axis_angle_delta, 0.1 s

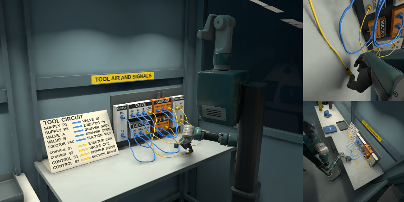R 342 -292 21, -21 -49 -85, 91 -41 2, 15, tips 17 26 106, 17 68 108, 7 44 74, -10 41 66, -21 39 59. Base. Camera -340 1050 661, 58 -79 -21, -81 -59 1

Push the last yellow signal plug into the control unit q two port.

position: -0.2 0.1 -1.0; rotation: -0.81 -0.25 -0.52 2.9; thumb: 0.1 0.0 0.0; middle: 0.0 0.0 0.0; ring: 0.0 0.0 0.0; little: 0.0 0.0 0.0
base: 0.0 0.0 0.0
